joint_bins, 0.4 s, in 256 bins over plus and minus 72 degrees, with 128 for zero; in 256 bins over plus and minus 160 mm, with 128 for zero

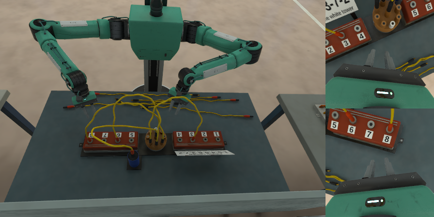R joints 116 67 -121 111 88 -56 19, 604 -351 128, 39 18 -91, 43 -90 1, 28. L joints 107 39 -105 113 82 -62 44, 594 96 159, 36 -24 -90, -55 -84 0, 28. Torso joints 573. Base. Camera 1135 -39 945, -58 8 -81, 4 100 7

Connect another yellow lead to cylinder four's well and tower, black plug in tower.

131 113 128 130 145 100 126 66 134 141 124 134 153 103 88 66 128 128 128 128
